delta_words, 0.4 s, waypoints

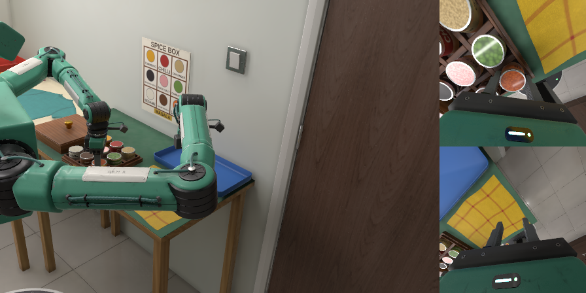R -41 637 1061, 0 100 -1, 35 -1 -94, 44. L -376 769 1254, -1 100 -1, 13 -1 -99, 53. Camera 814, 4 46 89, 100 -10 0

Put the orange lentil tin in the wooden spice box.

R right 0 L right 0 tipaway 0 open 15
